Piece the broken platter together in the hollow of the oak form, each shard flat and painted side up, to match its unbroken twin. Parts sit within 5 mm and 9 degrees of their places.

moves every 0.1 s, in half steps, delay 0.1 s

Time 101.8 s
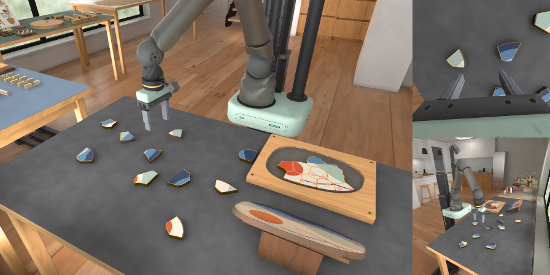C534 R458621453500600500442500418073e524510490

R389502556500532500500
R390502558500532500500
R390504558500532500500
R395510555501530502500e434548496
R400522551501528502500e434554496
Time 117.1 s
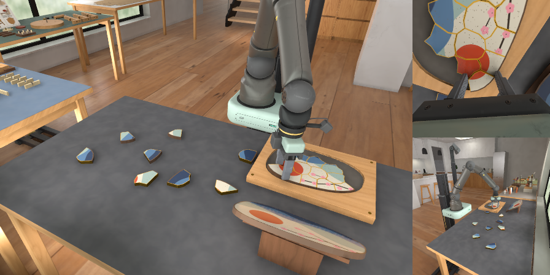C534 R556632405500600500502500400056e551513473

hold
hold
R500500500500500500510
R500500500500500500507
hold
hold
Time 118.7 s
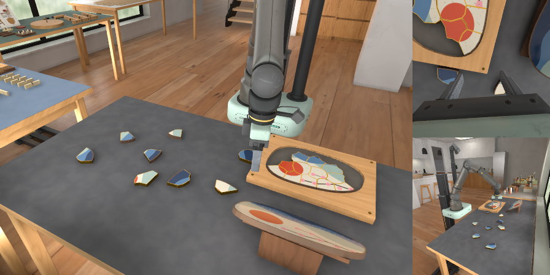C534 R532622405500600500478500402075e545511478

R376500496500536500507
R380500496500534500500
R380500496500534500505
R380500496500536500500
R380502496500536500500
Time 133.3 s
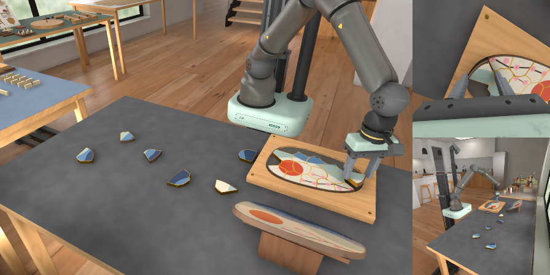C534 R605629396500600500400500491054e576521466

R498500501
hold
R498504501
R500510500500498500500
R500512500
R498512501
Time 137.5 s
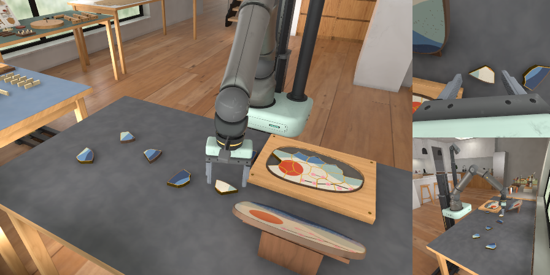C534 R515631391500600500401500513082e539522463

R502530499
R501534502
R499526503
R500514500
R500504500500500500460
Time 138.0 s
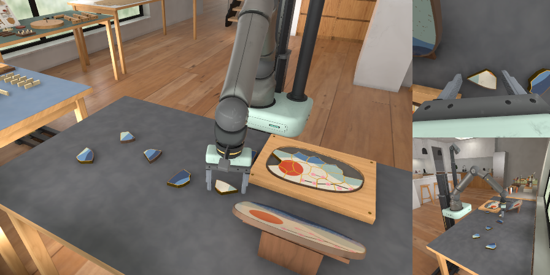C534 R515637391500600500401500513082e538525461

R500500500500500500460
R500500500500500500460
R500500500500500500490
R500500500500500500490
R500490500500500500490
R501480502500498500500
R510464508500486500500
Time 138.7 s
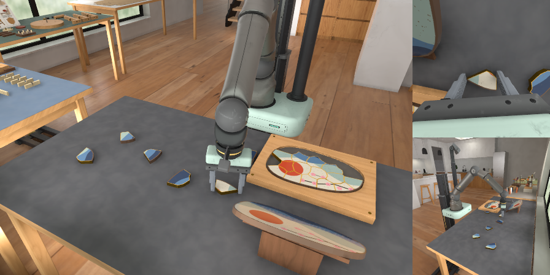C534 R515637391500600500401500513063e538525461

R522454517500472500500
R538456528500452500500
R553468540500432500500e518464545
R559480546500422500500
R562488549501418502500
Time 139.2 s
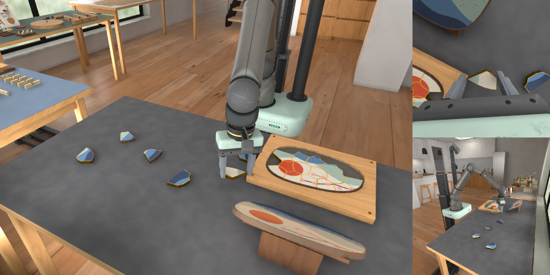C534 R523627397500600500403500477063e541517470

R562494549503418501500
R564498548502418499500
R561502547500416500500
R562504549500416500500
R561504547502420499500
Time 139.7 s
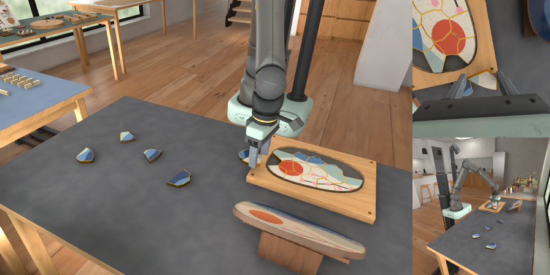C534 R540625410499600500448500415063e544510481

R557508543502426499500
R545514536500442500500
R532518525500458500500
R517512513500478500500
hold
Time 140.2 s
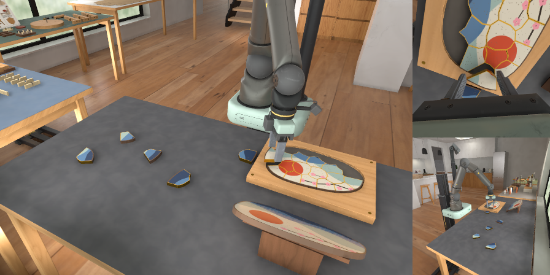C534 R554628421499600500506500400063e546507486

R500500500
hold
hold
R500506500
R502510499
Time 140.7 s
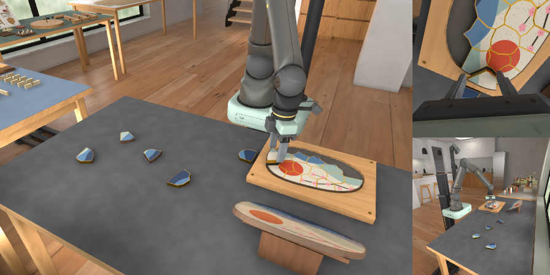C534 R554629421499600500509500400063e546507486

R502512499
R502510499
R501506497
R502502496
R503504498
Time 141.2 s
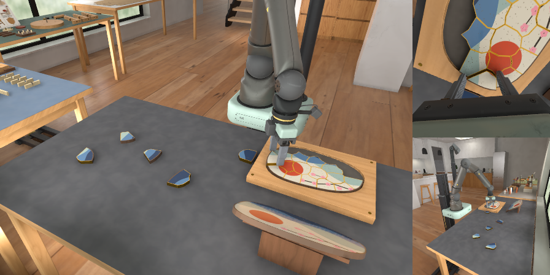C534 R555631421499600500509500400063e545508484

R502506499
R500504500
hold
hold
R500500500500502500510
R500500500500500500508
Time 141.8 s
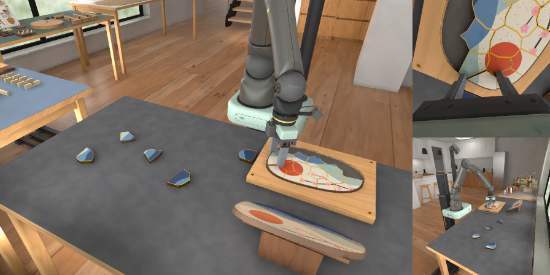C534 R555632421499600500509500400063e545509483

hold
hold
R500494500
R500484500
R492472502499506498500
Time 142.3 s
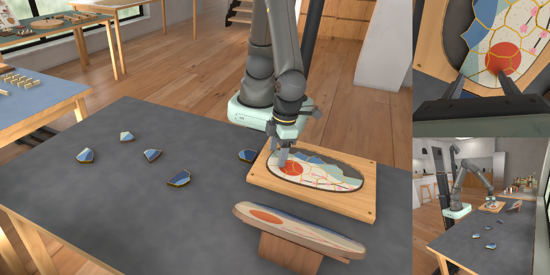C534 R555631421499600500509500400071e546508484

R476462507502514499500
R448462515500526500500
R419470524500542500500
R395480531500554500503
R385490535500558500500
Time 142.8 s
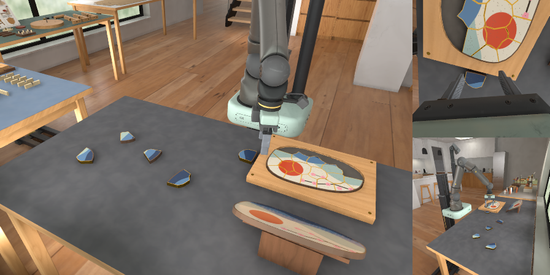C534 R541623425500600500483500401071e545505492

R381496535500560500504
R381498535500560500500
R381500535500560500500
R381500535501562502500
R381502535503562501504
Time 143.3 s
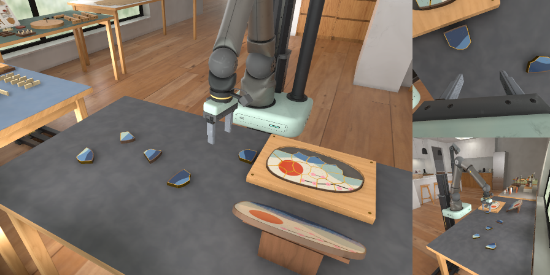C534 R505622435500600500428500431076e537504497

R381500535500560500500
R381500535500560500500
R384500536501560502500
R383502534501560502503
R381500535500560500500
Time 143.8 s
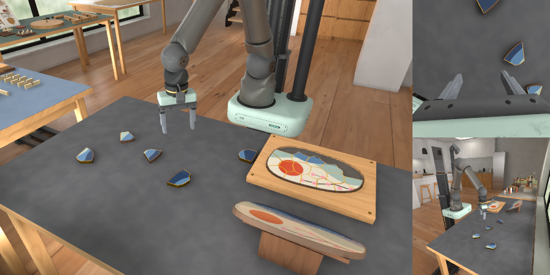C534 R476622444500600500403500476083e528507495

R381502535500560500500
R381504535501562502500
R384512533501560502500
R393520532498554501500
R413530527498544501500
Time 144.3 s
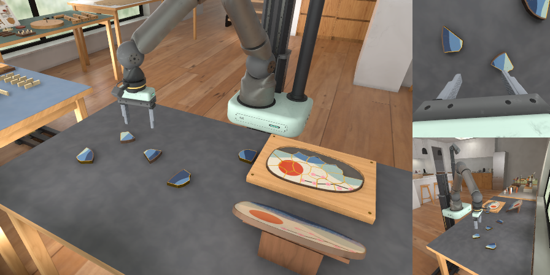C534 R441624454501600500407501537083e510518489

R444538515501528502500
R471534506501514502500
R490516503
hold
R502500499500500500500
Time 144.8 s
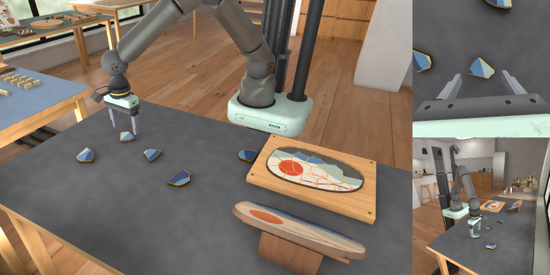C534 R433630457500600500413500550083e503523487

hold
R500510500500500500497
R501524502500500500497
R501534502
R500530500
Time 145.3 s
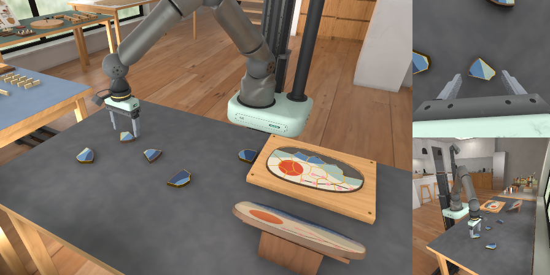C534 R433635457500600500414500550083e502525486

R502520499
hold
R500502500500500500460
R500500500500500500460
R500500500500500500490
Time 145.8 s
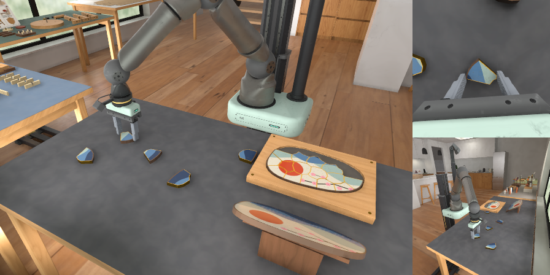C534 R433638457500600500414500550064e501526485

R500500500500500500490
R500494500500500500490
R500486500
R503470498
R514456496500498500500e527478502
R538448489500494500500
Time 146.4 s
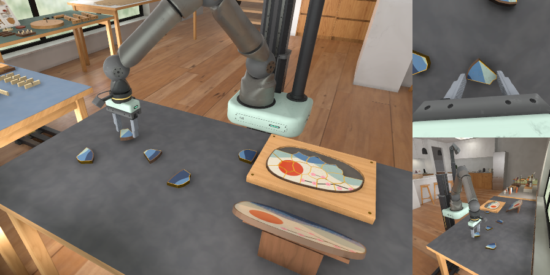C534 R434633457500600500414500550064e502525486

R571450478500488500500
R597460471500484500500
R613474466500482500500
R619488465502480499500
R621496464502480499500
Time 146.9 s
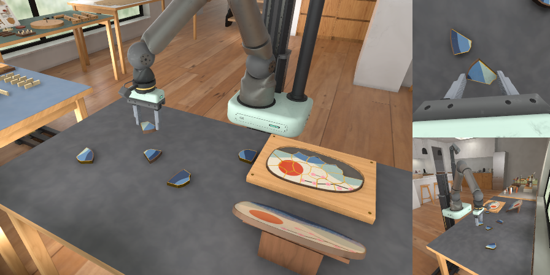C534 R461623449500600500407500536064e522511490

R618500463499480498500
R618500463499482498500
R619500465500480500500
R619500465500480500500
R619498465499480498500
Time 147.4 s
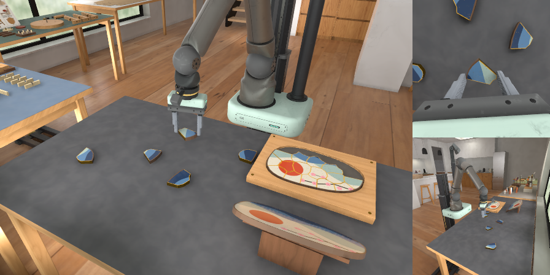C534 R490623440499600500402499520064e534506493

R619500465502480499500
R619500465502482499500
R618500463499482498500
R619498465499480498500
R621500464500480500500
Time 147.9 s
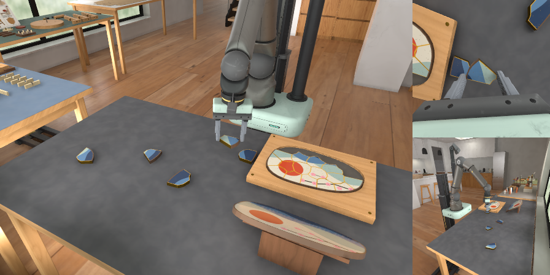C534 R523623430500600500400500502064e545504494

R618500463500480500500
R618500463499480498500
R619500465499482498500
R619500465500482500500
R618500463500480500500
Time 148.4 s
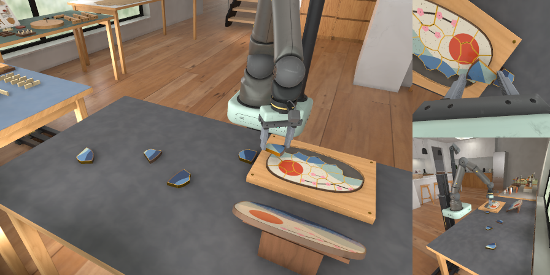C534 R556623420500600500401500484064e552505490

R618500463499480498500
R619500465499480498500
R619502465500480500500
R616506464500482500500
R610512466499482498500
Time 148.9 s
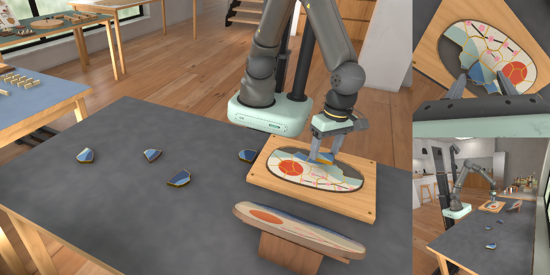C534 R589623410499600500406500465064e562510480

R591520473499484498500
R563530480500490500500
R536526490500494500500
R514512496
R502502499
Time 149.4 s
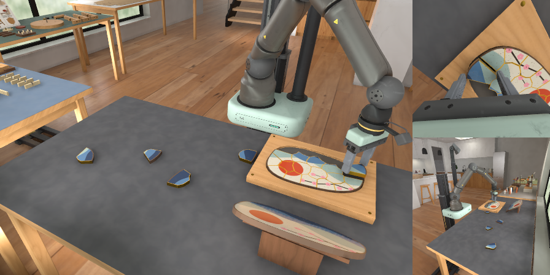C534 R607629405500600500410500455064e571517469

hold
hold
R498506501
R500510500
R500512500
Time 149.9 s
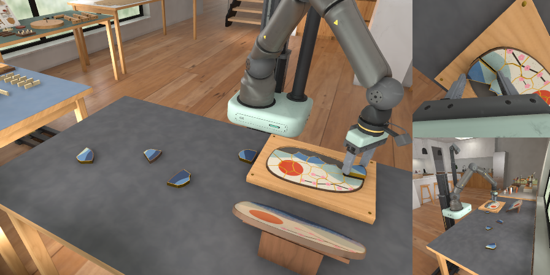C534 R607630405500600500410500456064e571518468

R500510500
R497506499
R496502498
R496502498
R499504498
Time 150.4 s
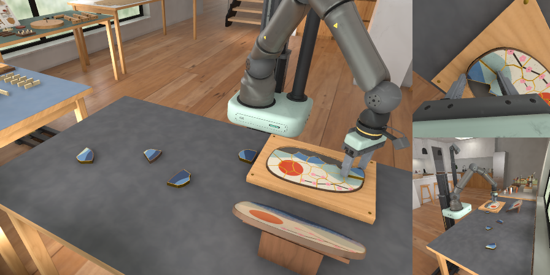C534 R606632405500600500410500456064e571519467

R500504500
hold
hold
hold
R500500500500498500510
R500500500500498500507
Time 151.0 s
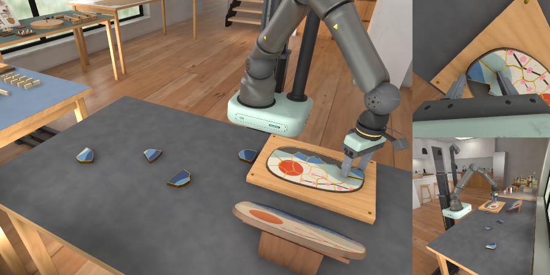C534 R606632405500600500410500455064e571519467

hold
hold
R500494500
R500482500
R489470502500504500500
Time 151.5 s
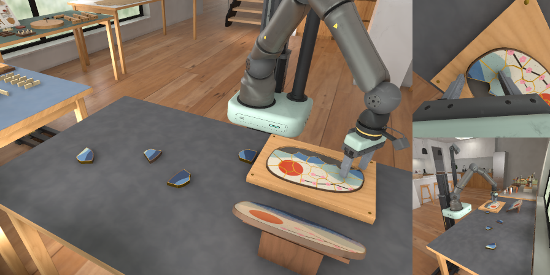C534 R606631405500600500411500455071e571519467

R473462505500512500500
R441462510500522500503
R408470514500534500500
R382482518500544500503
R373492521500548500500
